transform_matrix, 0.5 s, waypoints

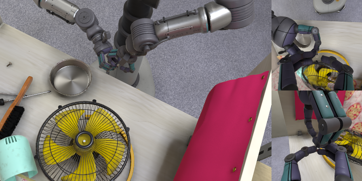R 351 32 174, 59 79 -18, 81 -55 22, 0, tips 0 -6 84, 8 4 85, -8 5 85. L 351 34 189, 7 -29 -96, 14 95 -27, 14, tips 0 13 84, 8 -13 85, -8 -12 85. Camera 778 126 913, -46 -2 -89, -33 93 15
right matrix: -0.076 0.807 0.586 0.351 0.277 -0.547 0.790 0.032 0.958 0.222 -0.182 0.174; gripper: 0.000; thumb: 0.000 -0.006 0.084; index: 0.008 0.004 0.085; middle: -0.008 0.005 0.085
left matrix: -0.987 0.143 0.069 0.351 0.117 0.951 -0.287 0.034 -0.106 -0.275 -0.956 0.189; gripper: 0.014; thumb: 0.000 0.013 0.084; index: 0.008 -0.013 0.085; middle: -0.008 -0.012 0.085

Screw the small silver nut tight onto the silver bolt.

right thumb: 0.000 0.005 0.073; index: 0.008 -0.003 0.082; middle: -0.008 -0.008 0.073
left matrix: -0.613 -0.787 0.067 0.349 -0.768 0.574 -0.283 0.038 0.184 -0.225 -0.957 0.188; thumb: 0.000 0.013 0.083; index: 0.008 -0.013 0.084; middle: -0.008 -0.013 0.085
